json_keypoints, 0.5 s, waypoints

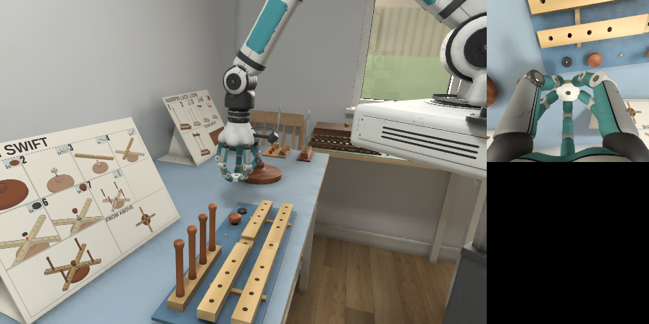R 484 250 119, 0 1 -100, 40 92 1, 34, tips 0 -25 146, 24 -8 146, 15 20 146, -15 20 146, -23 -7 146. Camera -209 736 428, 77 -56 -31, -58 -81 4
{"arm": {"points": [484.3, 248.9, 239.3, 473.2, 225.0, 119.2, 494.9, 274.5, 119.5], "thumb": [0.0, -24.9, 145.8], "index": [23.6, -7.6, 145.6], "middle": [15.2, 20.3, 146.0], "ring": [-14.7, 20.0, 145.8], "little": [-23.3, -7.3, 145.8]}}

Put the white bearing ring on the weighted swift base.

{"arm": {"points": [612.7, 104.9, 261.1, 604.7, 86.7, 141.1, 620.6, 122.9, 141.1], "thumb": [0.0, -12.9, 140.6], "index": [8.5, -2.9, 137.5], "middle": [3.2, 6.3, 137.0], "ring": [-3.9, 6.8, 137.8], "little": [-8.3, -3.3, 137.8]}}
